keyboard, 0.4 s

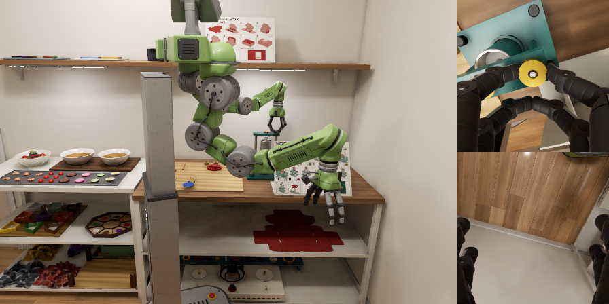R 325 508 959, 0 100 0, -32 0 95, 126, tips 18 -74 147, 18 74 147, -18 74 147, -18 -74 147. L 293 452 1854, 0 100 1, 94 0 -34, 19, tips 19 17 145, 18 -18 145, -18 -5 141, -18 4 140. Base. Camera 1522, 0 30 95, 100 -1 0

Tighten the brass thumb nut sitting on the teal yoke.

L> a3 w2 e9 x15 thumb 0 17 14 index 0 -20 22 middle 0 -15 16 ring 0 15 16
